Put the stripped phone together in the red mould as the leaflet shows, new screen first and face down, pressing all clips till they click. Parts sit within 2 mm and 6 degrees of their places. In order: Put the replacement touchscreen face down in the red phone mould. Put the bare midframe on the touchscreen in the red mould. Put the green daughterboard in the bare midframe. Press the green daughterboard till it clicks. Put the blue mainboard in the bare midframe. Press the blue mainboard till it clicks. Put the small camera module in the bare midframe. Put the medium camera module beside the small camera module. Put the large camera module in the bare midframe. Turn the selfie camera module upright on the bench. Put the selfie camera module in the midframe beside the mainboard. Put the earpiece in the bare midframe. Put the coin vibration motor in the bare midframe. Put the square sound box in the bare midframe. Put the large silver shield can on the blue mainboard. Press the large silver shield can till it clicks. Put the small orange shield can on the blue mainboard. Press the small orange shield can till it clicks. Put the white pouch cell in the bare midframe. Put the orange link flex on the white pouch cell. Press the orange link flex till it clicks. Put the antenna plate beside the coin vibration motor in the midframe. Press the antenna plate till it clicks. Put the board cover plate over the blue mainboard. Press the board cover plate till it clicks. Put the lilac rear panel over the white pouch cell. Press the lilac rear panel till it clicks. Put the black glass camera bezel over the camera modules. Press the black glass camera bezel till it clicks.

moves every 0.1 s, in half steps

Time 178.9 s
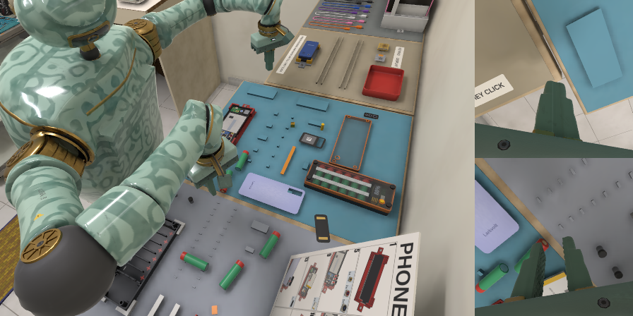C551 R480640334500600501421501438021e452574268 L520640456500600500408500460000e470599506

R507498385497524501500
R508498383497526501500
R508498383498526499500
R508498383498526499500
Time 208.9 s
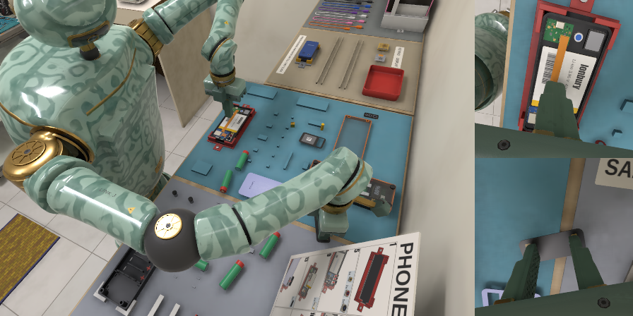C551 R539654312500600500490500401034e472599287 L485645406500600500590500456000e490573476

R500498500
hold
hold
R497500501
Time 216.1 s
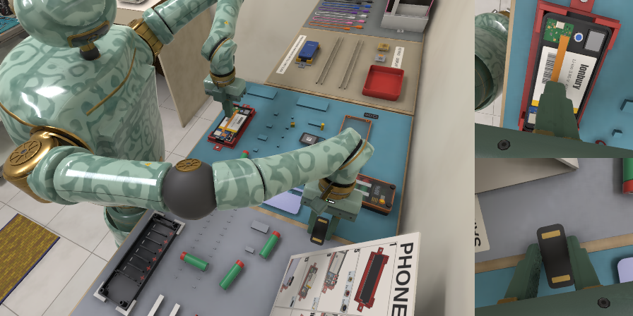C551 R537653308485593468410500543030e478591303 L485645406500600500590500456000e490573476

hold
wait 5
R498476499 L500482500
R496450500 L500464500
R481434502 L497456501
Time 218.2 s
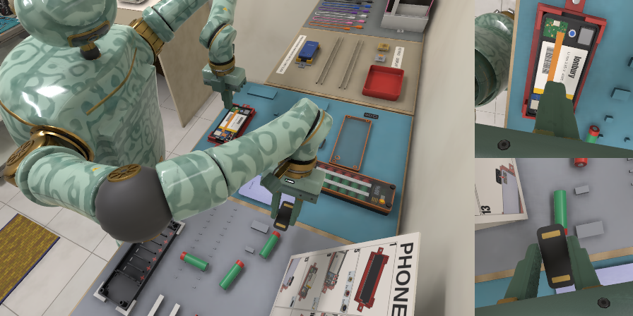C551 R516636310484593468410500544030e466573288 L485637406500600500589500455000e489568477

B506537455
B509548443
B510553437
B510551439
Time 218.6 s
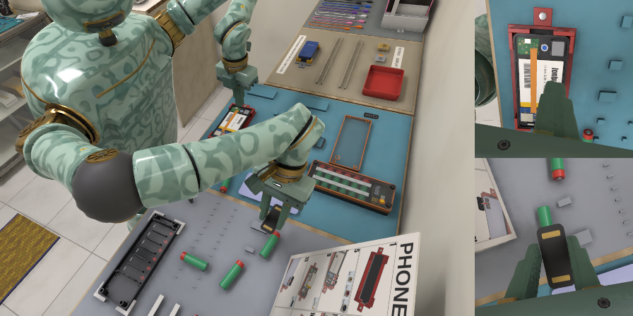C551 R508636309479593471419500559030e457573294 L495637409500600500580500440000e508568477

R498500499 L498498499 B508543448
B505531462
B502515481
B500509489
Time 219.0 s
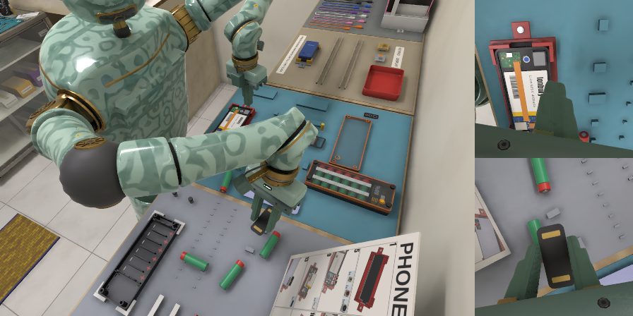C551 R504636308476593473425500566030e450573299 L500637409499600500574500433000e522568476

B498516481
B496530465
B495542451
B495549443
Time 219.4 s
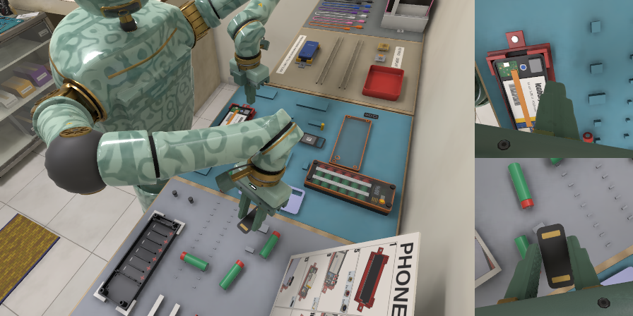C551 R495636310473593476433500574030e443573306 L503637411500600500566500425000e531568475

B495551440
B495547443
B495540452
B497529466
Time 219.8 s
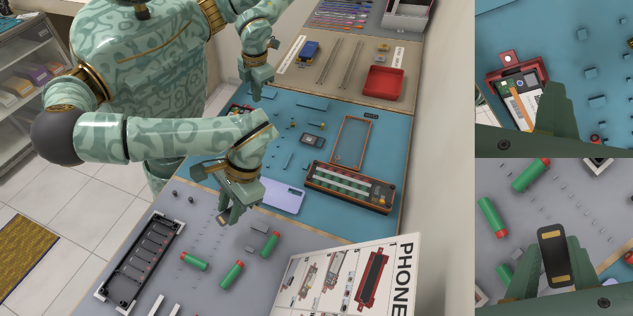C551 R485636314470593480444500583030e431573319 L507637412500600500555500416000e545568471

B498515482
hold
hold
hold
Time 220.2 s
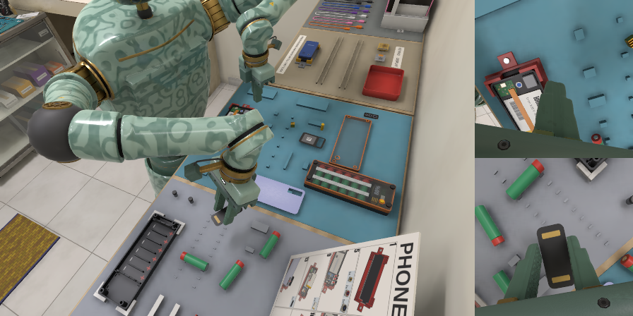C551 R483636314470593481447500585030e429573322 L508637412500600500552500415000e548568470

hold
hold
hold
R500500527500508500500 L517500515
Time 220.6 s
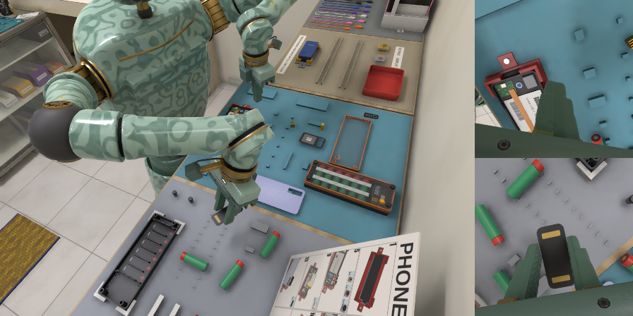C551 R483636314470593481447500585030e429573322 L508637412500600500552500415000e548568470

R502500557500516500500 L540502532
R507498589500524500500 L564502551
R508498607500530500500 L577504560
R507500618500534500500 L585504566501500498500
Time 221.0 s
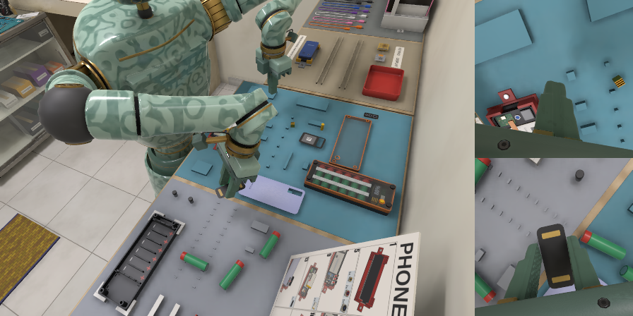C551 R484637331467593486461500592030e434568326 L520637421499600500552500415000e550574486

R505500622502534501500 L588504569
R505502622502534501500 L588504569
R508502621502534501500 L588504569
R510504622502536501500e542496541 L585504566504500497500
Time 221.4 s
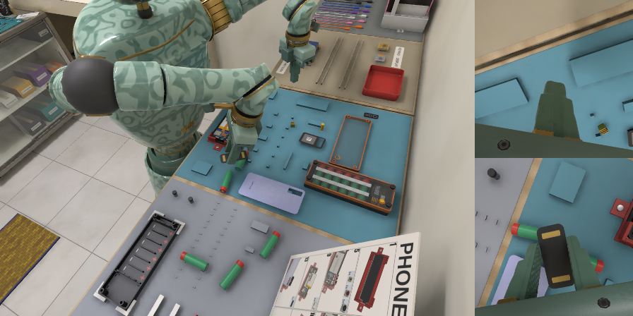C551 R487637359465593495488501599030e442563336 L540639437499600499552500414000e547584507

R509504623502536501500e538518526 L580504563
R508504621502534501500e540536518 L564502551
R508504621502534501500e540534523 L545502534
R508504621503536499500e541524534 L524500519
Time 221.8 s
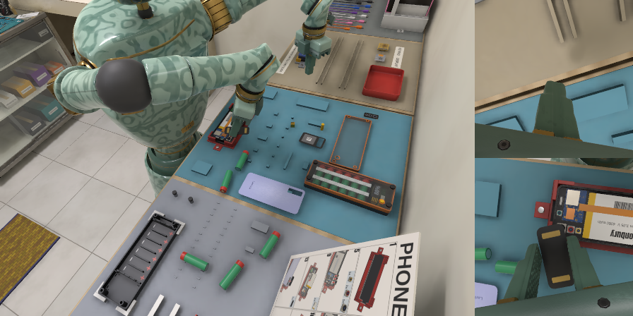C551 R489639384464593504513501599030e451568342 L552640446499600500552500414000e543589516

R508506621503536499500e539518542
R508508621502534501500e542532541
R510508617502532501500e541542539
R508512598501528498500e534544531
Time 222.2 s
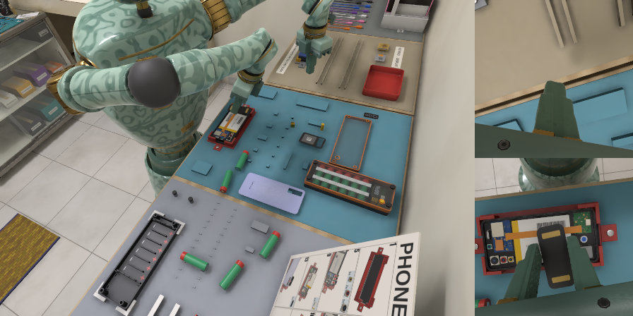C551 R491641409466593512537501593030e460574351 L553640446500600500552500414000e542589517

R506518572501522498500e527544523
R504526545503514499500e518546509
R503530521e511540501
R501520507
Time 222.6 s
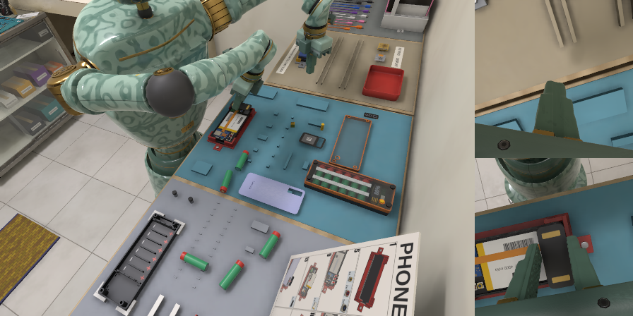C551 R492646417468593516544500590030e464583354 L553639446500600500552500414000e542589517

hold
hold
hold
R496506498499502497500
R495512497
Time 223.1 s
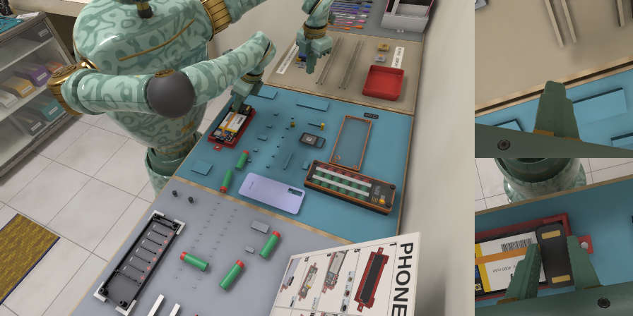C551 R492647417469594516545500589030e464583354 L553640446500600500552500414000e542589517

R495512497
R498508499498500499500
R500504500
R500502500500500500503
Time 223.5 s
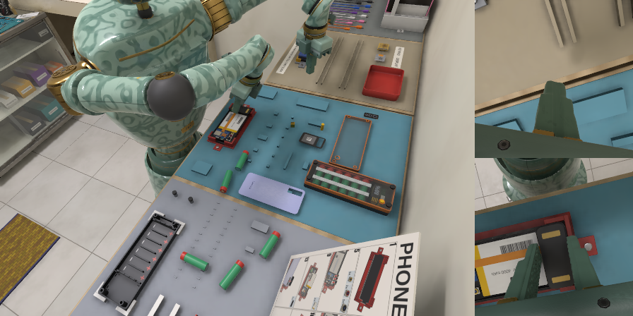C551 R492649416470594515545500589030e464584353 L553640446500600500552500414000e542589517

hold
hold
hold
R503494499491500482500
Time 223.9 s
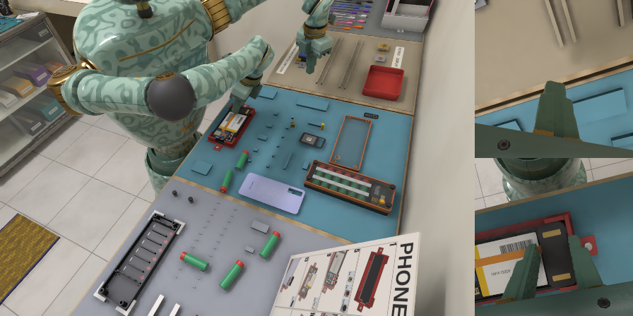C551 R492649416469594516545500589033e464585353 L553640446500600500552500414000e542589517

R509492496484500465500
R510494494479498458500
R509498496480498461467
R505498498489500474500
